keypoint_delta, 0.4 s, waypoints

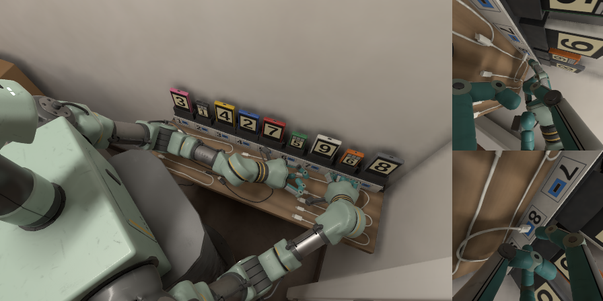R 329 847 331, 29 67 68, 25 -74 62, 31, tips 0 28 102, 18 11 147, -18 10 146. L 207 801 334, 90 44 8, 27 -68 68, 10, tips 0 0 147, 16 -9 109, -17 -10 108. Base. Camera 1705, -4 88 48, 100 5 0

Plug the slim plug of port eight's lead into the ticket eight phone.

R492504510444504503416514506t500500500i500499499m500500500 L481508526478546481459549502i500500500m500500500 B500500500
